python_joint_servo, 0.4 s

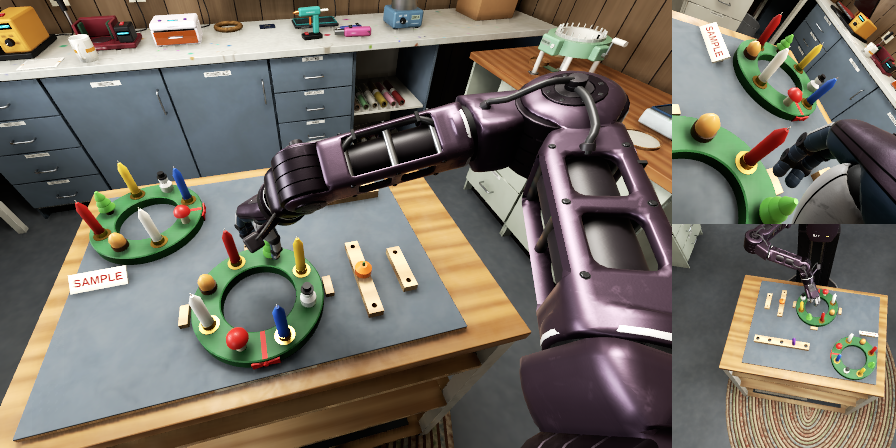R joints 103 38 -107 119 62 -55 62, 479 -28 1006, 0 1 -100, 86 51 0, 43, tips 12 12 104, 20 67 105, 6 67 105, -8 34 55, -18 32 50. Torso joints 673. Base. Head -20 46. Camera 127 -29 1399, 65 -23 -72, -33 -94 0
arm.servo_j([1.804, 0.670, -1.873, 2.084, 1.075, -0.966, 1.090])
arm.gripper.move(0.043)
arm.move_thumb(0.012, 0.012, 0.104)
arm.move_index(0.020, 0.067, 0.105)
arm.move_middle(0.006, 0.067, 0.105)
arm.move_ring(-0.008, 0.034, 0.055)
arm.move_little(-0.018, 0.032, 0.050)
torso.move(0.673)
base.move(0.000, 0.000, 0.000)
head.move(-0.341, 0.803)

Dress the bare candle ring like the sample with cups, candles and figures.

arm.servo_j([1.868, 0.797, -1.890, 2.051, 1.111, -1.072, 1.176])
arm.move_middle(0.005, 0.068, 0.105)
arm.move_little(-0.018, 0.032, 0.049)
